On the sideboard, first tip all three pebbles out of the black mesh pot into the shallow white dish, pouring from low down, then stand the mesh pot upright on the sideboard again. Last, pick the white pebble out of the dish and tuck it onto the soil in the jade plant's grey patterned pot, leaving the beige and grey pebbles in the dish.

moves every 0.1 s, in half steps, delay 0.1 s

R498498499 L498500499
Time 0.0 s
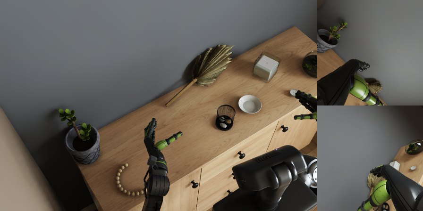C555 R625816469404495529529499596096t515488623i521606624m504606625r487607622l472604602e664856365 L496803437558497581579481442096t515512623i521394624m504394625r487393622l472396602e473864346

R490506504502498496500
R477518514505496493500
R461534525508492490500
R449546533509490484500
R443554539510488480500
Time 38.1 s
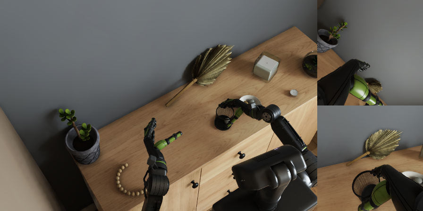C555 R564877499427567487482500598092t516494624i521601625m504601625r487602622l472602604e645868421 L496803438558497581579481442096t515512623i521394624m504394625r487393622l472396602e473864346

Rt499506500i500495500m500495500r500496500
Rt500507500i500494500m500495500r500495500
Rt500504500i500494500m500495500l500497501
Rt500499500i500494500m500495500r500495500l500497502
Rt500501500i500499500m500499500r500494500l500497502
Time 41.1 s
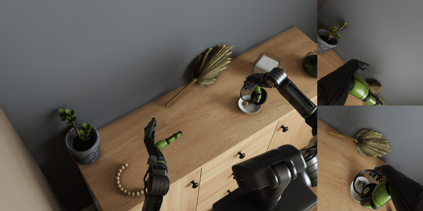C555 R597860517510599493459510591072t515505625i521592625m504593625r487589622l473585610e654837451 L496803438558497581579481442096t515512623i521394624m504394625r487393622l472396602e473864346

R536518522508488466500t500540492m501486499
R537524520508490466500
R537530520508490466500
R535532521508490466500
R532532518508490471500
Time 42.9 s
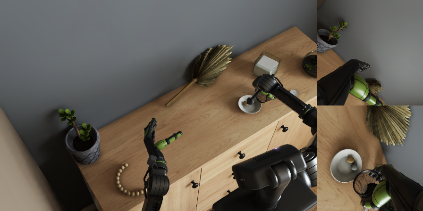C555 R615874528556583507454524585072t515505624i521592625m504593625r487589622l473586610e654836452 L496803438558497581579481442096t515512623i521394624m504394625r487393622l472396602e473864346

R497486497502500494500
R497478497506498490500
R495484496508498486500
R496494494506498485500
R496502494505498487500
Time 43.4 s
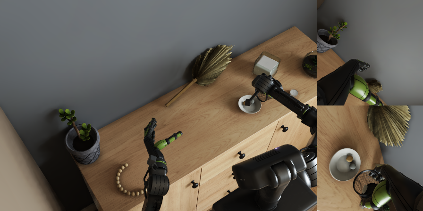C555 R614871527563577512455524586072t515505624i521592625m504593625r487589622l473586610e652836453 L496803438558497581579481442096t515512623i521394624m504394625r487393622l472396602e473864346

R496506494507498488500
R494506493509500484500t502540492
R490502492511500479500
R488498493511500479500
R490498494510500480500
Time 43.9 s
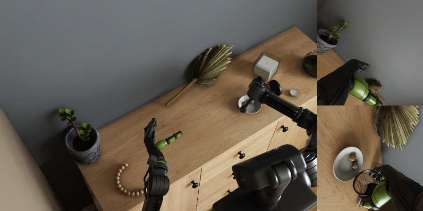C555 R613872526574564518458524588072t515505624i521592625m504593625r488589622l473587610e649838453 L496803438558497581579481442096t515512623i521394624m504394625r487393622l472396602e473864346

R492500494510500482500
R493500495509500484500
R493500495505500487500
R494498493505500487500
R494498493507500488500
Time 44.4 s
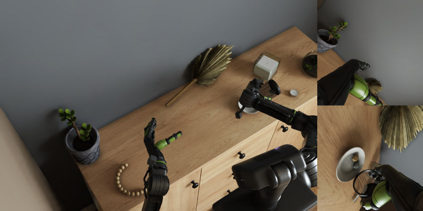C555 R611873526583552522462524589072t515505624i521592625m504593625r488589622l473587610e645840454 L496803438558497581579481442096t515512623i521394624m504394625r487393622l472396602e473864346

R492498494507500488500
R492500494505500487500
R493500495505500487500
R496500494507500488500
R494498493507500488500
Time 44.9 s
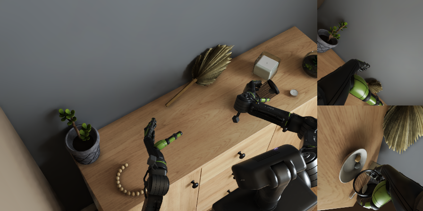C555 R610873525588540525464523591072t515505624i521592625m504593625r488589622l473587610e641842454 L496803438558497581579481442096t515512623i521394624m504394625r487393622l472396602e473864346

R493498495505500487500
R493496495505500487500
R493498495506500490500
R493498495506500492500
R495496496504500491500
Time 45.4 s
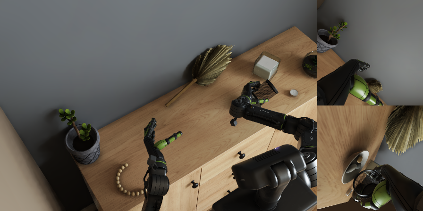C555 R608873524592530526466522592072t515505624i521592625m504593625r488589622l473587610e639844455 L496803438558497581579481442096t515512623i521394624m504394625r487393622l472396602e473864346

R497496497503500493500
hold
hold
hold
hold
R504494500498500506500
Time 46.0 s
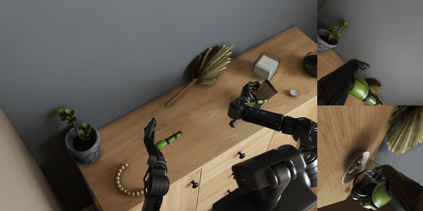C555 R608872524593526527467522592072t515505624i521592625m504593625r488589622l473587610e637844455 L496803438558497581579481442096t515512623i521394624m504394625r487393622l472396602e473864346

R508490501494500515500
R512484503489500521500
R512480503487500527500
R506480500487502531500
R501480498488502534500
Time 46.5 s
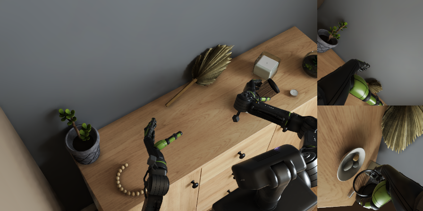C555 R610870525585548523463523590072t515505624i521592625m504593625r488589622l473587610e643841455 L496803438558497581579481442096t515512623i521394624m504394625r487393622l472396602e473864346

R492478494490504535500
R485476489490506535500
R478476486490506535500e507490503
R474478485492506536500
R473478482494508536500
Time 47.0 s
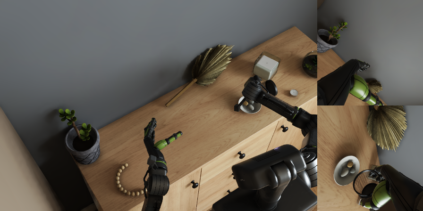C555 R604866522564576513460518590072t515505624i521592625m504593625r488589622l473587610e646839455 L496803438558497581579481442096t515512623i521394624m504394625r487393622l472396602e473864346

R470482479494508536500
R470484479492508534500
R469484481492508534500
R469488481494510536500
R469490481494510536500
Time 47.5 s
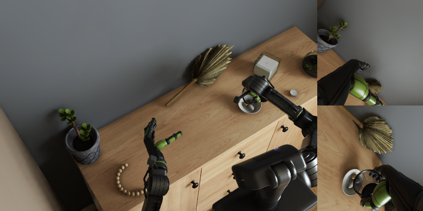C555 R595863517535594503462511592072t515505624i521592625m504593625r488589622l473587610e646841453 L496803438558497581579481442096t515512623i521394624m504394625r487393622l472396602e473864346

R470490479492508534500
R470492479492508534500
R470494479494508536500
R470496479494508536500
R470496479492508534500
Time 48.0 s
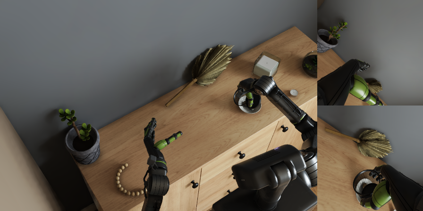C555 R585863512502600495467505594072t515505624i521592625m504593625r488589622l473587610e646847449 L496803438558497581579481442096t515512623i521394624m504394625r487393622l472396602e473864346

R472498480492508534500
R471500481494508536500
R470502479494508536500
R470504479492508536500
R470506479492508536500
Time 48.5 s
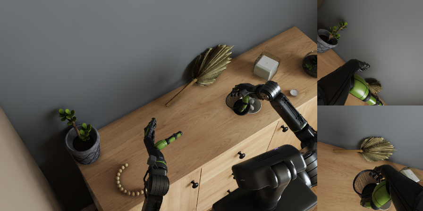C555 R575864506467594490473502596072t515505624i521592625m504593625r488589622l473587610e645855441 L496803438558497581579481442096t515512623i521394624m504394625r487393622l472396602e473864346

R471508477494508534500
R471508477494508534500
R471512477494508534500
R472518478493508532500
R479526483494506524500
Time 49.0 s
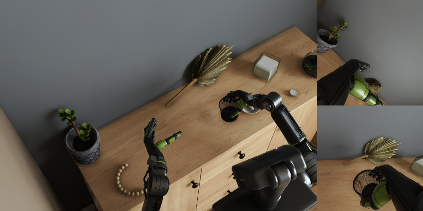C555 R567866501440579488480500598072t515505624i521592625m504593625r488589622l473587610e643864431 L496803438558497581579481442096t515512623i521394624m504394625r487393622l472396602e473864346

R486534488497504518500
R492536492
R497532497
R501522498500500500500
R501512498
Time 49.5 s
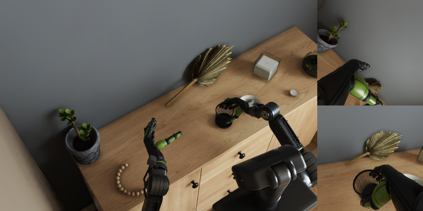C555 R564876499432572488482500598072t515505624i521592625m504593625r488589622l473587610e640870421 L496803438558497581579481442096t515512623i521394624m504394625r487393622l472396602e473864346

R501504498
hold
hold
Rt501521499i499488500m501493500r500497500l500501500
Rt500499500i500499500m500499500r500499500l500501500
Rt500498500i500502500m500502500r500502500l500502499
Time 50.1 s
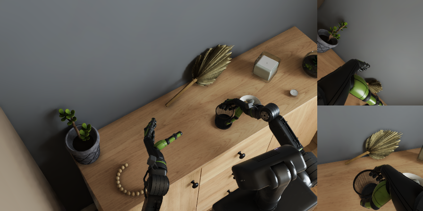C555 R564877499432572488482500598074t515504624i521592625m505593625r487589622l472588610e640870421 L496803438558497581579481442096t515512623i521394624m504394625r487393622l472396602e473864346

Rt500497500i500504500m500505500r500505500l500504499
Rt500488499i500510500m500511500r500511500l500508497
Rt500483498i500513499m500512500r500511500l499514494
Rt500489499i500508499m500508500r500510500
Rt500497500i500501500m500501500r500506500l499509496
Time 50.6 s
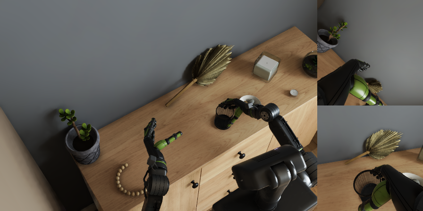C555 R564877499432572488482500598096t515489623i521605625m504605625r487600622l473595607e640870421 L496803438558497581579481442096t515512623i521394624m504394625r487393622l472396602e473864346

Rm500498500
Rt500502501
Rl500502499
hold
hold
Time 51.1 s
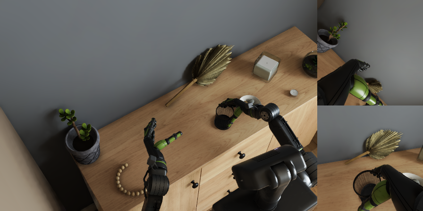C555 R564877499432572488482500598096t515490624i521603625m504604625r487604622l472602603e640870421 L496803438558497581579481442096t515512623i521394624m504394625r487393622l472396602e473864346

hold
R501496498
R503494499
R513484501
R523472501
R530462502
R534456506
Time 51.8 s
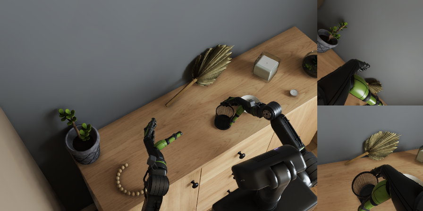C555 R567873500432572488483500598096t515490624i521603625m504604625r487604622l472602603e643868423 L496803438558497581579481442096t515512623i521394624m504394625r487393622l472396602e473864346

R535450510
R533446514
R530442517
R526440520
R521450517
